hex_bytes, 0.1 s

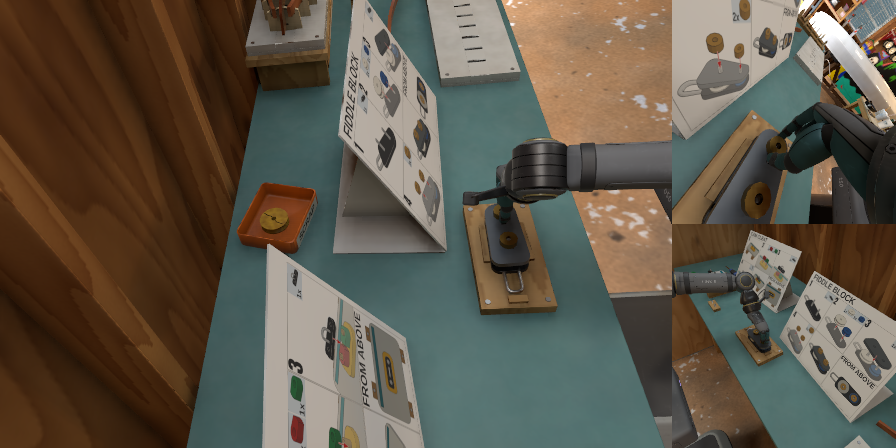R 189 661 569, -2 100 -1, 13 2 99, 12, tips 12 21 104, 14 55 105, 6 37 53. Base. Camera 724, -9 76 65, 99 12 0

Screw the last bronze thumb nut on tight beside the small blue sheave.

8008008007F680789BFFF800800800800800800800800800800800800
